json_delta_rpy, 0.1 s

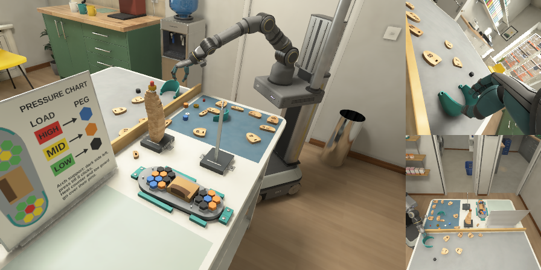R 686 -8 88, 14 -6 -99, 93 -35 15, 26, tips 13 20 105, 18 59 106, 4 59 106. Base. Camera 1031 1139 596, -33 -75 -58, -93 35 7

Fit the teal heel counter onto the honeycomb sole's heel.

{"arm": {"position": {"x": 0.0, "y": 0.1, "z": -6.1}}}
